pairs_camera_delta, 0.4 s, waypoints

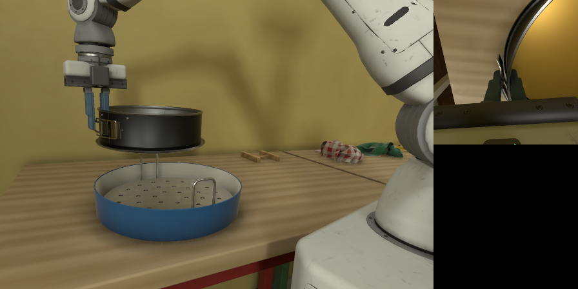R -250 -45 555, -5 98 19, 82 -7 57, 13. Camera 249, 6 -98 -18

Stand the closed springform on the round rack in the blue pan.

position x=+43 y=+15 z=-30 rotation rx=+0.2 ry=+14.6 rz=+1.6 grip=-13
